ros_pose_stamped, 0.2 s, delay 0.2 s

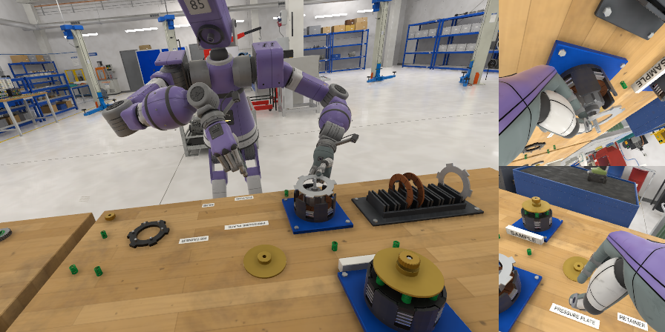R 533 46 167, 0 38 -93, 100 0 0, 9, tips 15 29 124, 15 64 126, 6 44 74, -10 40 66. L 491 262 102, 83 -51 22, -15 17 97, 0, tips 16 -41 125, 17 -55 125, 6 -45 63, -10 -43 56. Base. Camera 1115 47 440, -91 2 -41, 7 99 -9
right_pose: {position: {x: 0.5329, y: 0.0463, z: 0.1674}, orientation: {x: -0.694, y: -0.694, z: -0.135, w: 0.135}}
right_gripper: {position: 0.0095}
right_thumb: {thumb_x: 0.0152, thumb_y: 0.0293, thumb_z: 0.1244}
right_index: {index_x: 0.0154, index_y: 0.0636, index_z: 0.1256}
right_middle: {middle_x: 0.0063, middle_y: 0.0438, middle_z: 0.0743}
right_ring: {ring_x: -0.0100, ring_y: 0.0402, ring_z: 0.0660}
left_pose: {position: {x: 0.4909, y: 0.2616, z: 0.1023}, orientation: {x: 0.535, y: 0.325, z: 0.356, w: 0.693}}
left_gripper: {position: 0.0000}
left_thumb: {thumb_x: 0.0157, thumb_y: -0.0408, thumb_z: 0.1248}
left_index: {index_x: 0.0168, index_y: -0.0546, index_z: 0.1253}
left_middle: {middle_x: 0.0064, middle_y: -0.0446, middle_z: 0.0628}
left_ring: {ring_x: -0.0099, ring_y: -0.0430, ring_z: 0.0561}
base: {forward: 0.0000, left: 0.0000, turn_left: 0.000}

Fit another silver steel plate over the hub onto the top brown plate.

right_pose: {position: {x: 0.5329, y: 0.0462, z: 0.1674}, orientation: {x: -0.694, y: -0.694, z: -0.135, w: 0.135}}
right_gripper: {position: 0.0092}
right_thumb: {thumb_x: 0.0153, thumb_y: 0.0294, thumb_z: 0.1242}
right_index: {index_x: 0.0152, index_y: 0.0641, index_z: 0.1257}
right_middle: {middle_x: 0.0062, middle_y: 0.0439, middle_z: 0.0747}
right_ring: {ring_x: -0.0103, ring_y: 0.0402, ring_z: 0.0666}
left_pose: {position: {x: 0.4888, y: 0.2606, z: 0.0897}, orientation: {x: 0.543, y: 0.341, z: 0.361, w: 0.677}}
left_thumb: {thumb_x: 0.0177, thumb_y: -0.0513, thumb_z: 0.1214}
left_index: {index_x: 0.0181, index_y: -0.0447, index_z: 0.1215}
left_ring: {ring_x: -0.0099, ring_y: -0.0422, ring_z: 0.0557}
base: {forward: 0.0000, left: 0.0001, turn_left: 0.000}
